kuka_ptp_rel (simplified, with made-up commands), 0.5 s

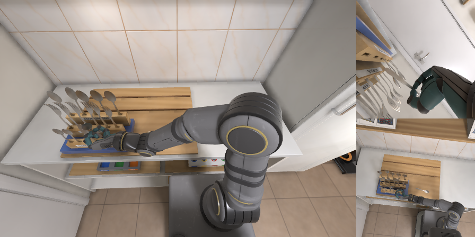R joints -1 15 58 133 -28 -51 -88, 284 452 180, 73 68 6, -68 73 -3, 0, tips 15 30 91, 16 44 92, 6 37 55. Torso joints 451. Base. Head -2 53. Camera 13 157 595, 60 -2 -80, -3 -100 0

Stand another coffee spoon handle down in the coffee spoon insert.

PTP_REL {A1 -1.09, A2 3.88, A3 -1.51, A4 -0.27, A5 -0.71, A6 -1.77, A7 -2.83}
